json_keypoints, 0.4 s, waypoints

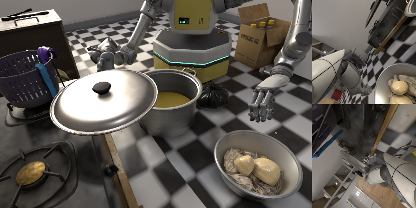R 785 -280 401, 76 34 56, 53 19 -83, 0, tips 25 77 111, 26 90 135, 6 90 136, -11 91 132. L 840 331 281, 53 4 -85, -65 66 -37, 66, tips 12 -10 134, 25 -92 136, 6 -92 135, -12 -92 131. Camera 1409 136 742, -75 -24 -61, -26 96 -5
{"right": {"points": [693.9, -320.6, 333.7, 779.6, -282.3, 409.0, 790.1, -278.4, 392.5], "thumb": [25.0, 77.1, 110.9], "index": [26.1, 90.2, 135.3], "middle": [6.1, 90.5, 136.1], "ring": [-11.2, 90.6, 131.5]}, "left": {"points": [775.9, 325.5, 382.4, 811.6, 359.0, 264.8, 867.4, 302.2, 296.9], "thumb": [11.9, -9.7, 133.6], "index": [24.8, -91.5, 135.6], "middle": [6.1, -92.0, 135.4], "ring": [-11.6, -92.4, 131.3]}}

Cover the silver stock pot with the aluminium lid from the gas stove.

{"right": {"points": [612.1, -337.3, 325.8, 686.0, -279.1, 401.0, 695.5, -273.2, 384.4], "thumb": [29.5, 92.7, 88.0], "index": [25.1, 76.8, 134.7], "middle": [5.8, 80.7, 135.2], "ring": [-11.2, 91.3, 132.1]}, "left": {"points": [775.9, 325.3, 382.4, 811.7, 358.9, 264.8, 867.5, 302.1, 296.8], "thumb": [11.8, -9.9, 133.6], "index": [24.7, -90.9, 135.6], "middle": [6.1, -91.4, 135.2], "ring": [-11.5, -91.9, 131.4]}}
